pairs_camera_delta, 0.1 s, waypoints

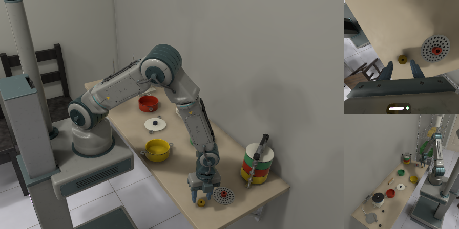R 111 315 1145, -5 82 57, 96 -11 24, 48. Base. Camera 957, 4 -82 -58

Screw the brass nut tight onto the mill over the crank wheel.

position x=+2 y=+22 z=+18 | base forward=+1 left=+0 turn_left=+0.0
